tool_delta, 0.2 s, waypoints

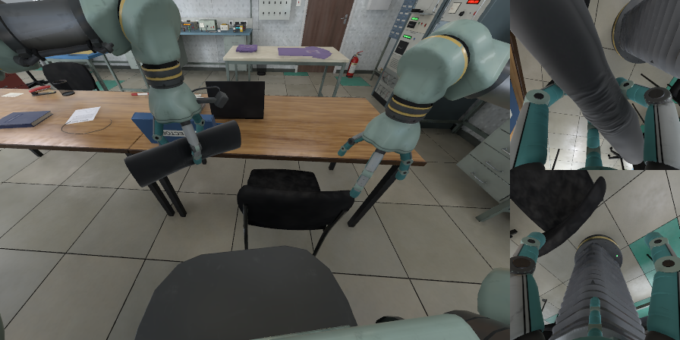R 274 303 295, 0 100 0, 36 0 -93, 142, tips 0 -82 146, 71 41 147, -71 41 147. L -155 253 320, 0 100 0, 61 0 -80, 54, tips 0 38 148, 27 -20 147, -27 -20 147. Base. Head -6 45. Camera 1302, 0 71 70, 100 0 0

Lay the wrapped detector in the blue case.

R500500500500500500500t500499500i500500500m500500500 L500500499500500500485t500492498i499505499m501505499 B503514494
